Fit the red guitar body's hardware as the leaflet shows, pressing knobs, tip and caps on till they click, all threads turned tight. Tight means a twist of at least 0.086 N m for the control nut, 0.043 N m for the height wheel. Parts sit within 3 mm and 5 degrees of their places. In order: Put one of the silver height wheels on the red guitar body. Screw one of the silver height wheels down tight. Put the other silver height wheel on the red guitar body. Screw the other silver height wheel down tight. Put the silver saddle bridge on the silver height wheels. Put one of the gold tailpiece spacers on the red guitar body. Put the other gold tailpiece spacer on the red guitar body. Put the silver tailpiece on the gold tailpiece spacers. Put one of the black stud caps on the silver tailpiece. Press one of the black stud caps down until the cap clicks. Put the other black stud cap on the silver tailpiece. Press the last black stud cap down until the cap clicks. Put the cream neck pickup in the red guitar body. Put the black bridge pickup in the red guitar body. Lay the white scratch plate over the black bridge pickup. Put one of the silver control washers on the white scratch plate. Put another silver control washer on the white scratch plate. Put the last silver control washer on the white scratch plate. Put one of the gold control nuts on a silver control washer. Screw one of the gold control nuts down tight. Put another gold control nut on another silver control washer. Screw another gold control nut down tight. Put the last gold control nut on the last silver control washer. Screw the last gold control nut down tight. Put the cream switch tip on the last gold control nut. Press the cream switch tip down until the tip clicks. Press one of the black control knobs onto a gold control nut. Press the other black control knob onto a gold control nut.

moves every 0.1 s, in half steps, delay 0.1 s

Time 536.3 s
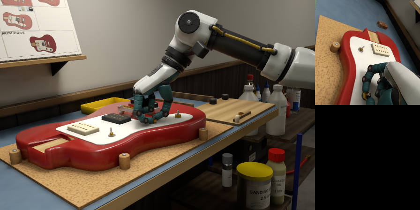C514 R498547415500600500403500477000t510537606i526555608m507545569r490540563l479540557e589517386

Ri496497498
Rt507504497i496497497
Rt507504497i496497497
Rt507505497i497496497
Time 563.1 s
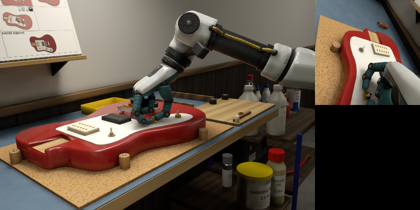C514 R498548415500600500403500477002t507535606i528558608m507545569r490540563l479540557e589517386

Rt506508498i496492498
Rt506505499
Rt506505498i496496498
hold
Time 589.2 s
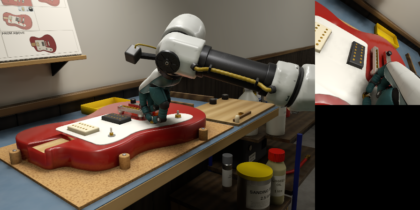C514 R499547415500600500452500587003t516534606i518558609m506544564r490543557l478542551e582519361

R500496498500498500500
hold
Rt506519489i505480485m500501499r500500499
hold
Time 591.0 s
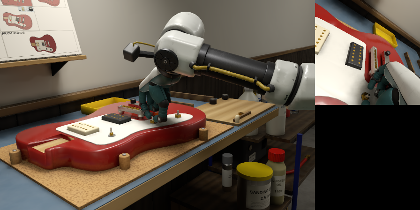C514 R499545415500600500451500587011t517528607i517566608m506543573r490541564l478540558e581519361

R502460498500496500500r500499501l501500501
R508468501500490498500r500499501
R517474510500484498500
R526478517500478500500
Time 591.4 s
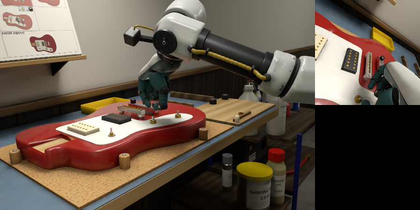C514 R500538416500600500447500585011t517528607i517566608m506543574r490540566l479540559e581518363

R539482527500470500500
R546482534500464500500
R550486536500460500500
R552488537500460500500
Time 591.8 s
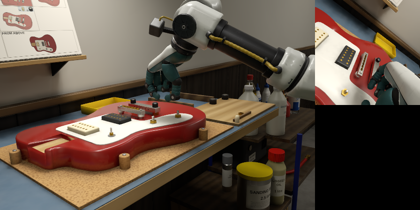C514 R508535422500600500429500571011t517528607i517566608m506543574r490540566l479540559e591522374

R552490537500460500500
R552490537500458500500
R552492537500458500500
R552494537500460500500
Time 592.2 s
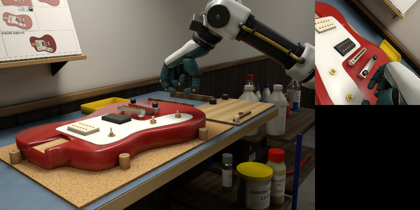C514 R518534430500600501412500547011t517528607i517566608m506543574r490540566l479540559e608520393

R552494539498460502500
R552496539498460502500
R552496537498460500500
R552496537500460500500
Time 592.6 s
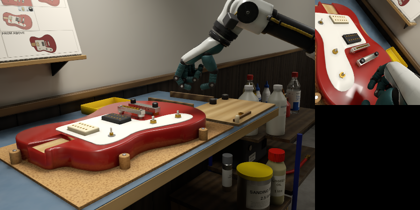C514 R529534438500600501402500520011t517528607i517566608m506543574r490540566l479540559e629506415

R552498539500460500500
R552500539498460500500
R549502540498460500500
R549502540498460502500
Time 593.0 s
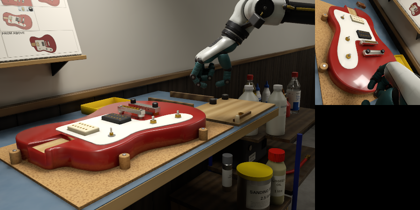C514 R540534445501600501400501490011t517528607i517566608m506543574r490540566l479540559e642481430

R549506540500460502500
R549508540500460500500
R548510538500460500500
R544512534498462500500
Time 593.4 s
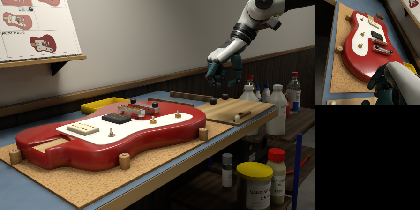C514 R551536454500600501407500463011t517528607i517566608m506543574r490540566l479540559e643467435

R541518529500464500500
R538522523500466500500
R532524520500468498500
R526526517500472498500
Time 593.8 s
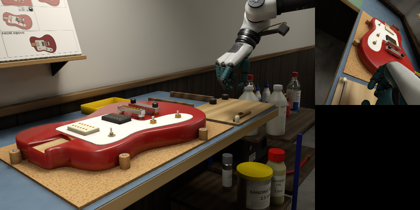C514 R559541460499600500420500441011t517528607i517566608m506543574r490540566l479540559e640475433

R521532513500472498500
R519534510500472498500
R511534505500474500500
R508532503500478500500
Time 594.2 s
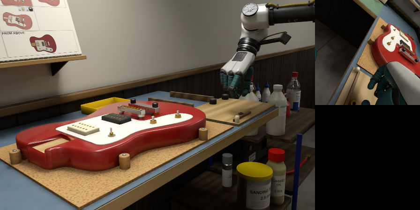C514 R563548464500600500433500426011t517528607i517566608m506543574r490540566l479540559e632485430

R504526499500482498500
R500516496502488498500
R500504496502494500500
hold
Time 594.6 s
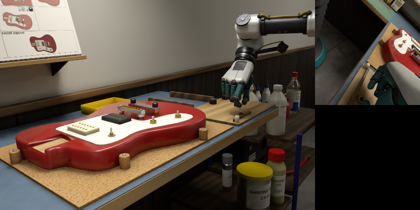C514 R563553464500600500442500419011t517528607i517566608m506543574r490540566l479540559e627490428

hold
R500496498
hold
R498498498
R498500498500496500500
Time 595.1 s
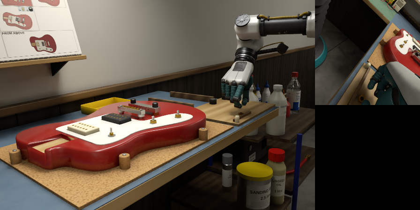C514 R563553464500600500442500418011t517528607i517566608m506543574r490540566l479540559e627490428

R498502498500494500500
R498504500500494498500
R498504500
R500506498500498500500
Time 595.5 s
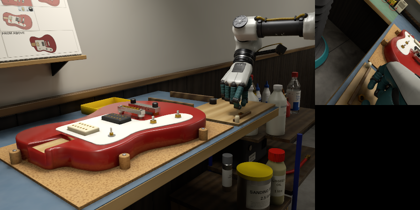C514 R563555464500600500445500416011t517528607i517566608m506543574r490540566l479540559e623491427

R500506496
R500508496
R500506498
R502506498
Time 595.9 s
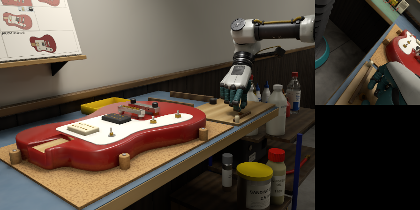C514 R563557464500600500446500416011t517528607i517566608m506543574r490540566l479540559e621493426

R502506496
R500506496
R500504496
hold
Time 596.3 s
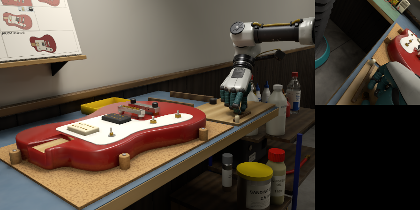C514 R563559464500600500446500416011t517528607i517566608m506543574r490540566l479540559e621493426

R500498496
hold
hold
Rt501504500i501496500
Rt501505500i501495500
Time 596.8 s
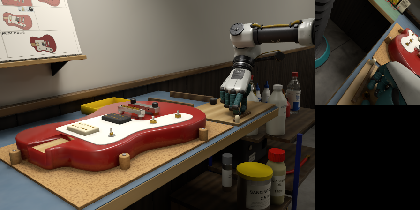C514 R563559464500600500446500416011t517528607i517566608m506543574r490540566l479540559e620493425

Ri501494500
Ri500494500
Rt500501500i501494500
Rt500502500i501494500
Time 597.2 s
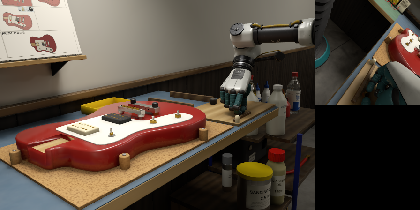C514 R563559464500600500446500416003t518533607i518559609m506544574r490540566l479540559e621493425

Rt500499499i501498498
Rt500502498i500497497m500500498r500500498l500500499
Rm500500497r500500497l500500497
Rt500505498i500495498m500500497
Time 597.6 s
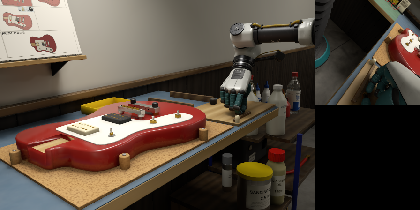C514 R563559464500600500446500416003t518533606i518558608m506544572r490540564l479540558e620493425

Rt500505498i501494498m500500497r500500497l500500498
Rt500506497i501493497m500500497r500500497l500500498
Ri502492496m500500497r500500497l500501498
Rt501507496m500500497r500500497l501501498
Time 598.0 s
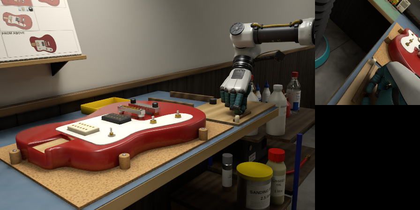C514 R563559464500600500446500416003t518533607i518558609m506544569r490540561l479540555e621493425

R500494498
R500488498m500500497r500501498l500501498
R500474498
R502458496
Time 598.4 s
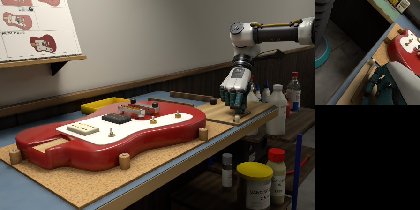C514 R563557465500600500446500416002t518533607i519557609m506544565r491541558l479541552e621493426

R500448496m500501498r499501498l500501498
R499448494
R493450491500502500500
R490456487500504500500r500502499
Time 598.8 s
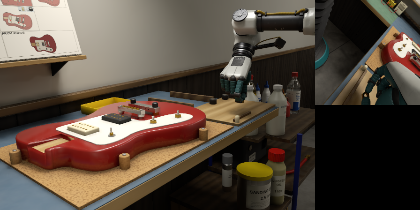C514 R562547464500600500445500416003t518533607i519557609m506545563r490542556l478542551e626488429

R484460482500504500500
R478462479
R473466475500502500500
R469468472500504500500
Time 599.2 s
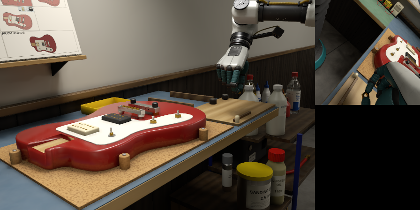C514 R558540460500600500444500417003t518533607i519557609m506545563r490543556l478542551e628486430

R466472468
R462476465500504500500
R454478460
R451480458500504502500
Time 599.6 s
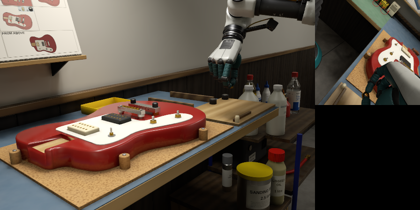C514 R550535454500600500441501419003t518533607i519557609m506545563r490543556l478542551e625488429

R447484453500504502500
R444486451500504500500
R436490446500504500500
R431492441500506500500
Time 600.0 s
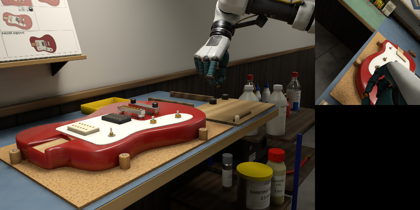C514 R538533444500600500439500421003t518533607i519557609m506545563r490543556l478542551e617495424

R425496436500506500500
R420496430500506500500
R414496427500506500500
R414496425502506500500
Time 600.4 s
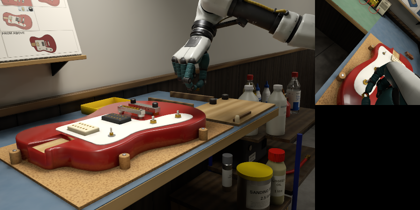C514 R523533433500600500436500423003t518533607i519557609m506545563r490543556l478542551e605502417

R414496425502506500500
R414496425500508500500
R414498427500508502500
R414500427502506502500
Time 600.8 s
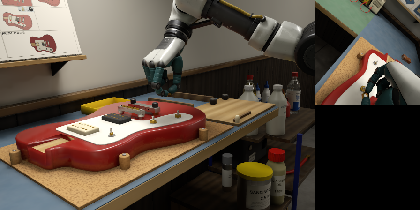C514 R505533418500600499432500426003t518533607i519557609m506545563r490543556l478542551e587506402

R416500427502506500500
R420502430502506500500
R427506437502506500500
R440508446502506502500
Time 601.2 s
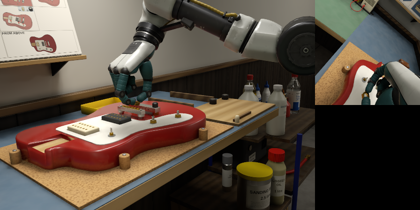C514 R486535403501600500429501430003t518533607i519557609m506545563r490543556l478542551e568503385

R451510456500504502500
R466514468
R477514477500502502500
R488514486
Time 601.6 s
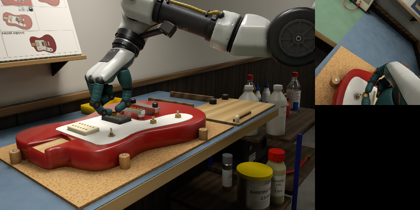C514 R477538396500600500427500431003t518533607i519557609m506545563r490543556l478542551e563499379

R495510493
R500504496t502507496
hold
hold
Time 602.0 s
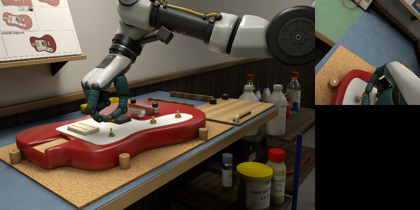C514 R477540395500600500427499432003t519533607i519557609m506545563r490543556l478542551e562499379

hold
R502498498500500498500
R500500498497500494500
R500502500493500491500
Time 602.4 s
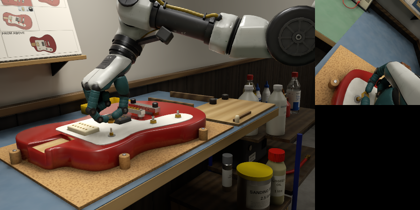C514 R477540395501600499427500432003t519533607i519557609m506545563r490543556l478542551e562498379

R500502500493500489500
R502504500493500491500
R500506498
R502508498
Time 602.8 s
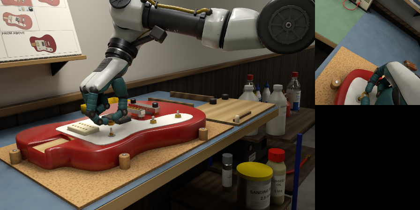C514 R477542396507600494427501432003t519533607i519557609m506545563r490543556l478542551e559494381

R502508496
R502508496
R502508496
R502508496
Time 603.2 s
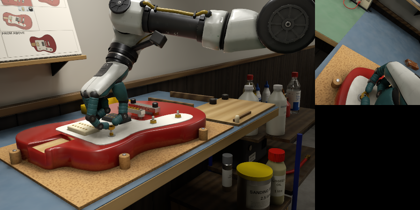C514 R477544396507600494427501432003t519533607i519557609m506545563r490543556l478542551e559494381

R500508496
R500506498
R502506498
R502506498
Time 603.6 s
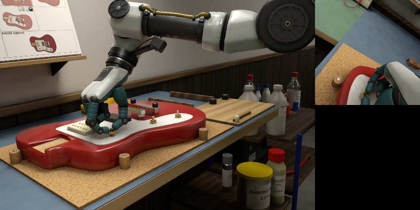C514 R476546396507600494427501432003t520533607i519557609m506545563r490543556l478542551e559494381

Rt500506497
R502496498
hold
hold
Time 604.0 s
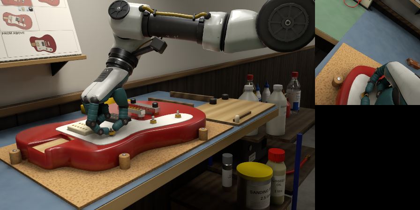C514 R476546396507600494427501432003t520533607i519557609m506545563r490543556l478542551e559494381

hold
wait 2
Rt500503499i500496498
R502496496500500498500t500499500i500499500
Rt500498500i500502500
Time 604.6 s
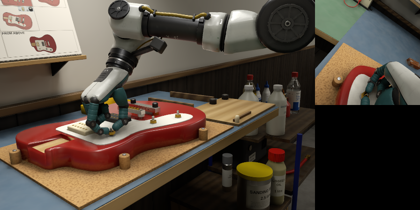C514 R477546395508600494427501432003t520533607i519557609m506545563r490543556l478542551e559494381

Rt500495500i500505500
Ri499508499m500499503r500499502l500499501
Rt499498500m500500506r500496504l501497503
Rm500500506r500499505l500498504
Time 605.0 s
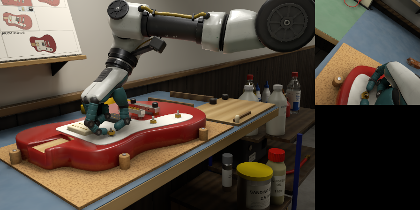C514 R477546396508600494427502432010t520528607i519563608m506544565r490542557l478542551e558494381

Rt498501500i499500500m500500506r500499503l501499506
R502500496503500504500m500499505r500501505l500499505
R504502497510500513500m500499504
R507504495512500516500l500500502
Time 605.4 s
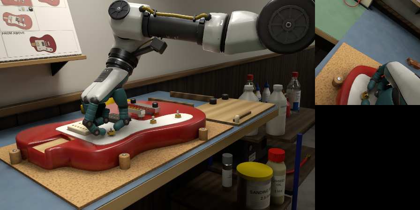C514 R477547395504600497427501432010t517529607i518565608m506543573r490541564l478539558e561497380

Rr500500502
hold
Rr500499501
Rr500499501
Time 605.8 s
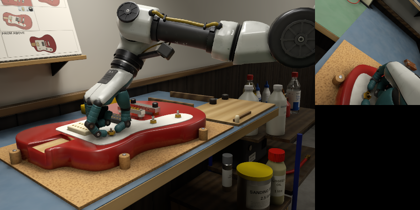C514 R477547395500600500427500432009t517529607i518565608m506543574r490541565l478539559e563500378

hold
hold
Rt500505500i500495500
hold
Ri501495500
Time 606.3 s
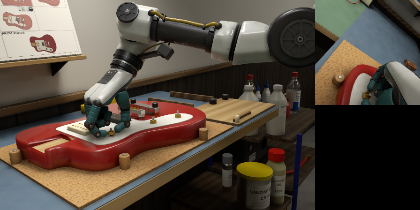C514 R477547395500600500427500432006t517532607i518562608m506543574r490540566l478539559e563500378

Rt500498500i501495500
Ri501495500
Rt500500499i500498499
Rt500504498i500497497m500500498r500500497l501500498
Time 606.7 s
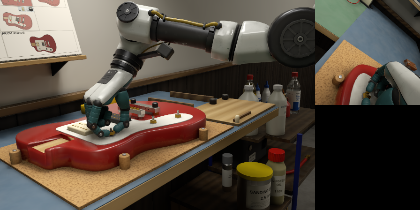C514 R477547395500600500427500432004t517531607i519558609m506543574r490540566l478539559e563500378

Rm500500497
Rt501505498i501495498m500500497r500500497l501500497
R502496498m500500497r500500497
Rm500500497r500500497l500500498
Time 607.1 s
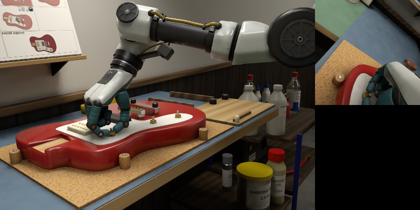C514 R477547395500600500427500432003t518533606i518558608m507543571r490540563l479539556e563500378

Rt500504498m500500497r500500497l500500498
Rm500500497r500500497l500501498
hold
Rm500500497r500501497l500501498
